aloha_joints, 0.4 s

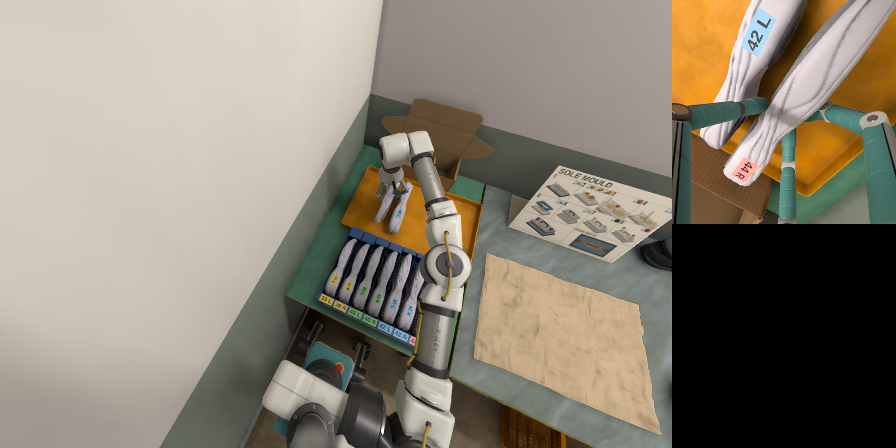R joints 115 -3 -96 32 -89 93 122, 786 37 119, 16 -12 -98, 0 99 -12, 22, tips 0 -25 198, 8 11 196, -8 11 196. Torso joints 188. Base. Camera 230 22 903, 39 18 -90, 41 -91 0
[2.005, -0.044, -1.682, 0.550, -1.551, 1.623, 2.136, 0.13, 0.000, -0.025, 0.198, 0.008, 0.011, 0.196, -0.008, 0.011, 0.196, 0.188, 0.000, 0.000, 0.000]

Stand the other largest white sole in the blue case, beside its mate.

[2.136, 0.102, -1.631, 0.855, -1.508, 1.735, 2.179, 0.04, 0.000, -0.005, 0.192, -0.002, -0.002, 0.190, 0.002, -0.001, 0.191, 0.188, 0.000, 0.000, 0.000]
